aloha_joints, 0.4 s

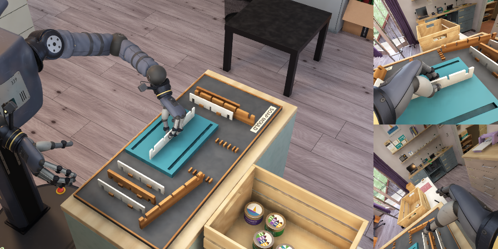R joints 76 55 -57 140 -145 87 -35, 516 -139 325, 63 66 -41, 71 -71 -6, 96, tips 15 -12 123, 21 106 124, 4 106 125, -13 107 122, -28 104 102. L joints 23 62 -23 108 67 -51 32, 548 291 65, 7 -42 -91, -99 4 -10, 0, tips 14 -37 123, 23 -53 125, 6 -52 125, -11 -43 56, -22 -42 51. Torso joints 684. Camera 1234 -667 1273, -38 60 -70, 85 53 -1
[0.398, 1.082, -0.407, 1.883, 1.174, -0.895, 0.553, 0.00, 0.014, -0.037, 0.123, 0.023, -0.053, 0.125, 0.006, -0.052, 0.125, -0.011, -0.043, 0.056, -0.022, -0.042, 0.051, 1.330, 0.955, -0.992, 2.444, -2.524, 1.522, -0.611, 1.00, 0.015, -0.012, 0.123, 0.021, 0.106, 0.124, 0.004, 0.106, 0.125, -0.013, 0.107, 0.122, -0.028, 0.104, 0.102, 0.684]

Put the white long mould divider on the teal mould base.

[0.375, 1.087, -0.405, 1.890, 1.167, -0.877, 0.558, 0.00, 0.015, -0.051, 0.119, 0.022, -0.048, 0.123, 0.005, -0.043, 0.120, -0.011, -0.043, 0.055, -0.022, -0.042, 0.051, 1.330, 0.955, -0.992, 2.444, -2.524, 1.522, -0.611, 1.00, 0.015, -0.012, 0.123, 0.021, 0.106, 0.124, 0.004, 0.106, 0.125, -0.013, 0.107, 0.122, -0.028, 0.104, 0.102, 0.684]
